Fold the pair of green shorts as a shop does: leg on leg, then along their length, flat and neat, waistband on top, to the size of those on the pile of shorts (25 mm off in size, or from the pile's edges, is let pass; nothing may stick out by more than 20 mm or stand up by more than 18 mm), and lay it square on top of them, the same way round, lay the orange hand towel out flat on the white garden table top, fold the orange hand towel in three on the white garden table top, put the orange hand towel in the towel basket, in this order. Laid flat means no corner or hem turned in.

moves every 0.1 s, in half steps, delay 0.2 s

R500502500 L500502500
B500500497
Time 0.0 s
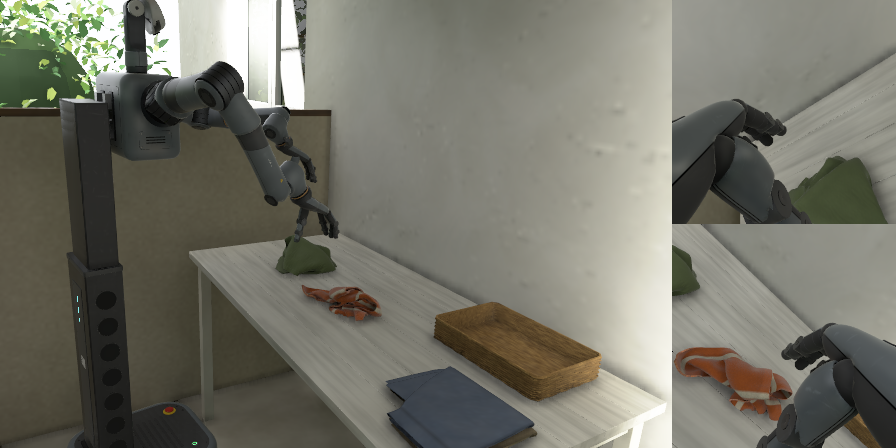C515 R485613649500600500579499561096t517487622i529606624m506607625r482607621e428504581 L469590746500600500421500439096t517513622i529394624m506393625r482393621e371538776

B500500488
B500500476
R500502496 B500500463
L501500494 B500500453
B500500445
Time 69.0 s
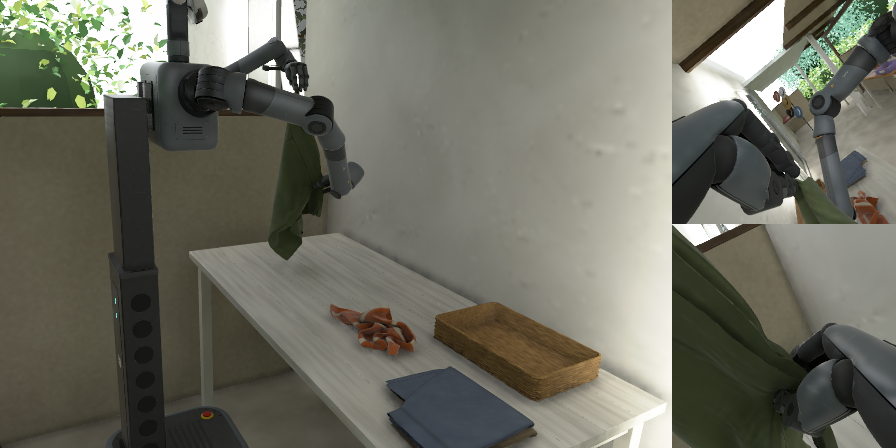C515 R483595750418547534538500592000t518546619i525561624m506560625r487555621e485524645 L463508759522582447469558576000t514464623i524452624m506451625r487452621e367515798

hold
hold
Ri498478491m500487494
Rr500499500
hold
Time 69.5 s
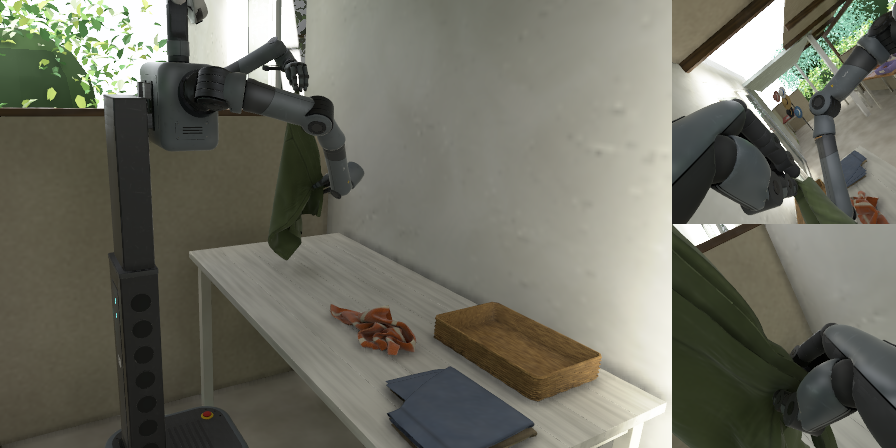C515 R483595750418547534538500592000t518546619i525561624m506560625r487555621e485524645 L463508759522582447469558576000t514464623i524452624m506451625r487452621e367515798

Rt503524487
Rr500499500
hold
hold
Ri498477490
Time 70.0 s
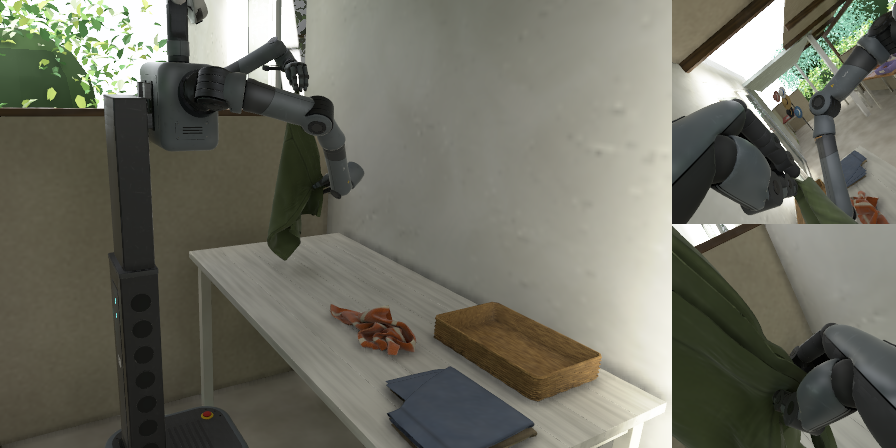C515 R483595750418547534538500592000t518546619i525561625m506560625r487554621e485524645 L463508759522582447469558576000t514464623i524452624m506451625r487452621e367515798

hold
hold
hold
hold
hold
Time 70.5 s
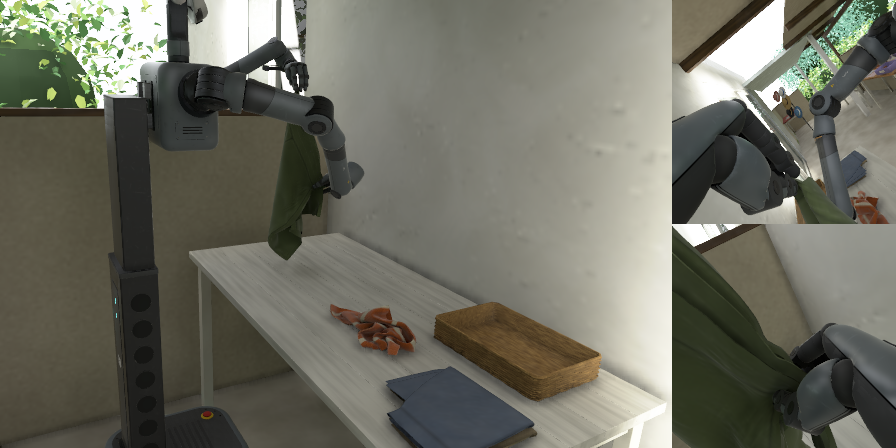C515 R483595750418547534538500592000t518546619i525561625m506560625r487554621e485524645 L463508759522582447469558576000t514464623i524452624m506451625r487452621e367515798

hold
hold
hold
hold
hold
hold
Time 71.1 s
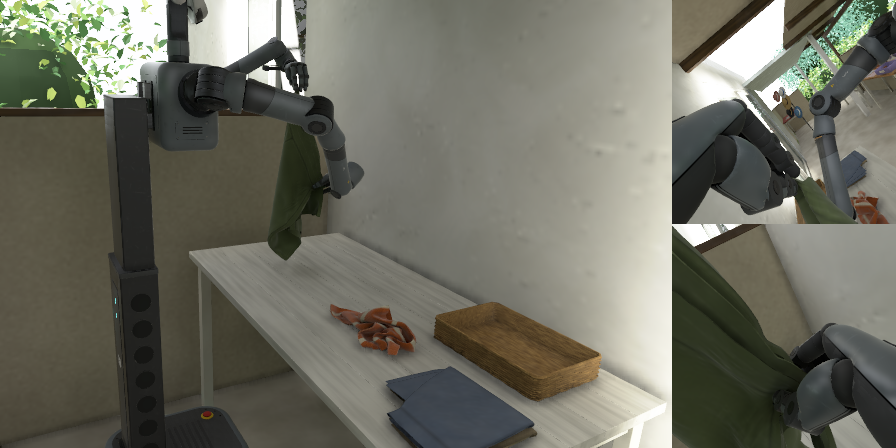C515 R483595750418547534538500592000t518546619i525561625m506560625r487554621e485524645 L463508759522582447469558576000t514464623i524452624m506451625r487452621e367515798

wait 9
R500500498 L498500500
R507498491502502496500 L499502506500496500500
R512496483501502492500 L499502512500492500500
R516494478499504490500 L497504514500490502500
R518490476501506490500 L496504516498488502500
R520488474501506490500 L498506518498486502500
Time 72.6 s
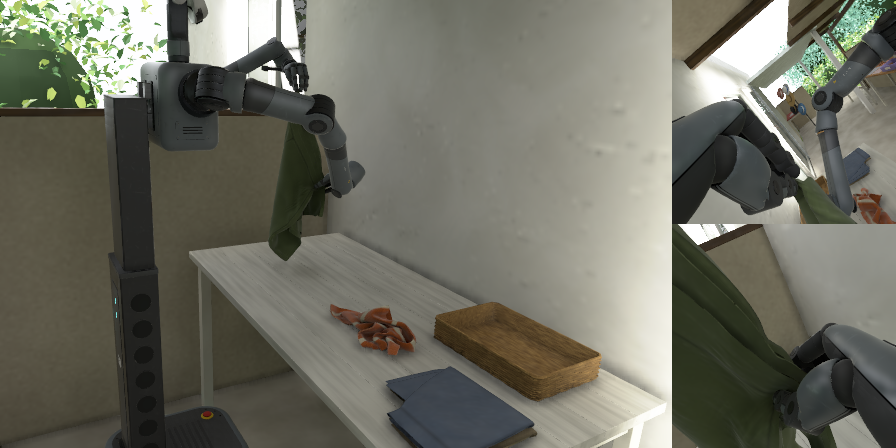C515 R485594748421550535540498592000t518546619i525561625m506560625r487554621e485523643 L463508761524582448466558574000t514464623i524452624m506451625r487452621e365515798

R521488472499506490500 L498506520500486502500
R523486472501506488500 L498508522500484504500
R523484472501506488500 L500510522500484504500
R525484470501506488500 L500512522498484502500
R527480467501506486500 L500514524498482502500
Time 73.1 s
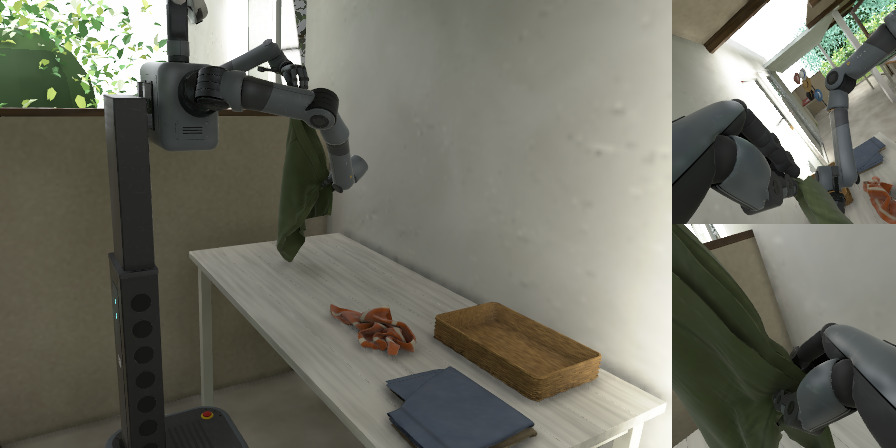C515 R492591741429558540545493589000t518546619i525561625m506560625r487554621e487518633 L463510767529582451454557568000t514464623i524452624m506451625r487452621e359514798

R525478466501506486500 L500516524498482504500
R525476468501508486500 L500518522500482504500
R525474468500508484500 L502520522500480504500
R525472468500508484500t504524487 L504520522500480504500
R525470470500508484500 L504522522498480502500e478488496
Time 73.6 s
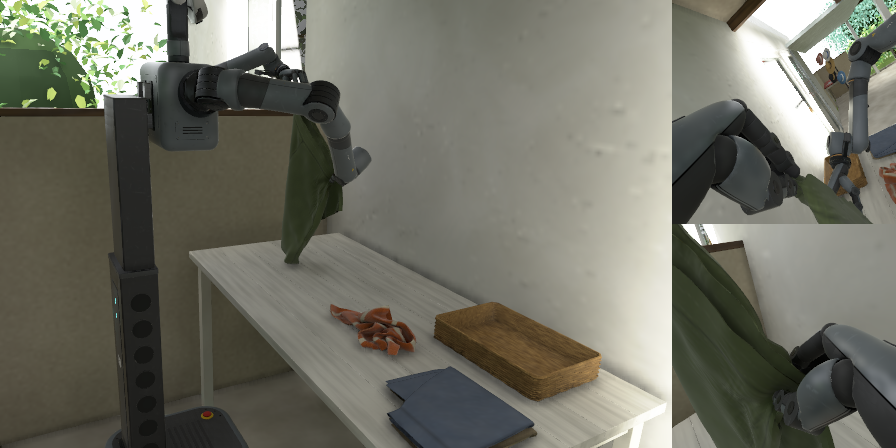C515 R500585733441567545550486586000t518546619i525561625m506560625r487554621e487513621 L464515774534583456441556559000t514464623i524452624m506451625r487452621e353513798

R525470470500508484500m500486494 L504526524498480502500e477484494
R523468470500508484500 L506526520498480504500
R523466470500510484500r500499500 L508528517500478504500
R521464472501508486500 L508530517500478504500
R522464474500508484500 L508528517498480504500
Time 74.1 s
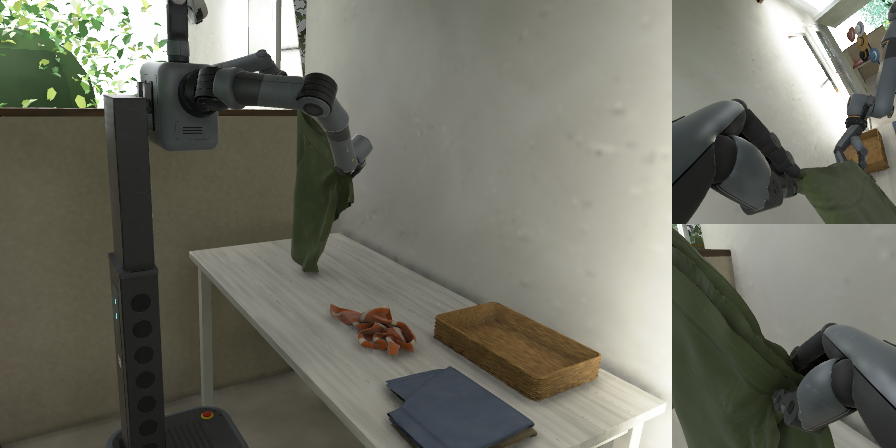C515 R507576724456575549554478581000t518546619i525561625m506560625r487553621e485508609 L466521780540583461429554545000t513464623i524452624m506451625r487452621e346510797

R520462478500508484500 L509530515498480504500
R518464478501508486500 L511532513500480504500
R516464480501508486500 L511530513500480502500
R516464482500508484500 L511530509500480502500
R514462483502508484500 L511532507500482504500
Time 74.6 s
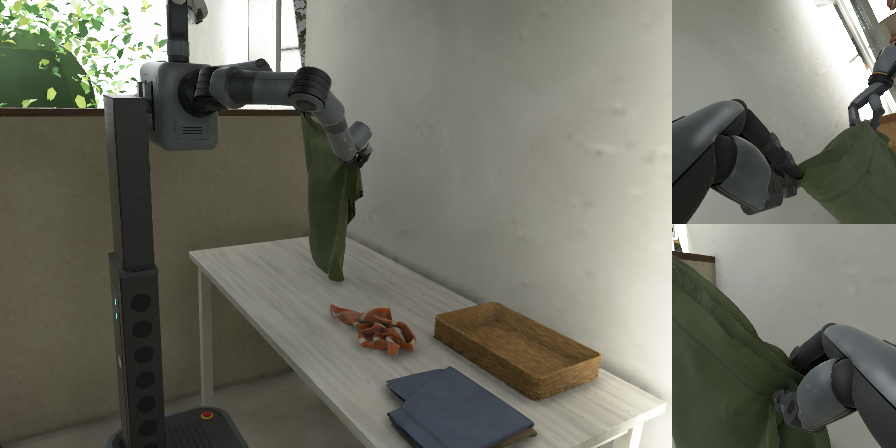C515 R514566718472580553557470577000t518546619i525561625m506559625r487553621e481505599 L469529785543585469420552530000t513464623i524452624m506451625r487452621e343507796

R513464485503508486500 L513530507498482504500
R513466487501508488500 L515530505498482502500
R511468489501506488500 L513530505500484502500
R509468491501506488500 L513528505500484504500m500511493
R507470493501506488500 L513526505500484504500
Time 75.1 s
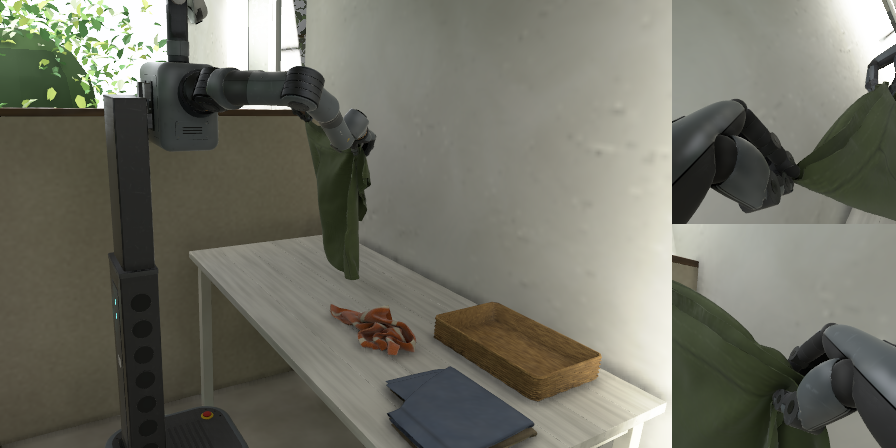C515 R518556714488583555557461572000t518546619i525561625m506559625r487553621e476504591 L473538787546586476415550515000t512460622i524452624m506452625r487452621e342505796

R507472493501506490500 L512524503500486502500
R507474493501506490500 L510522501500488502500
R505478493501504492500 L508520499500488502500
R504480496501504494500 L508518497500490500500e506504501
R502488498500502496500 L506510497500494500500e506504501
